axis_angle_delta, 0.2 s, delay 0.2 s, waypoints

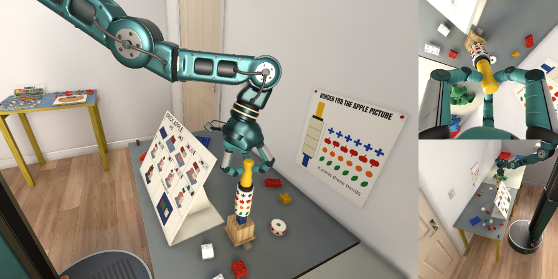R 460 -378 987, 27 -5 -96, 94 -19 28, 22, tips 0 -20 136, 17 10 136, -16 10 136. Base. Camera 102 -653 1304, 56 69 -47, 78 -62 2

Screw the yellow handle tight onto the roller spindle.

position: 0.1 -0.2 0.0; rotation: 0.00 0.00 -1.00 27.5; gripper: 0.8; thumb: 0.0 0.9 -0.6; index: -1.1 -0.6 -0.7; middle: 1.2 -0.7 -0.8
base: 0.0 0.0 0.0
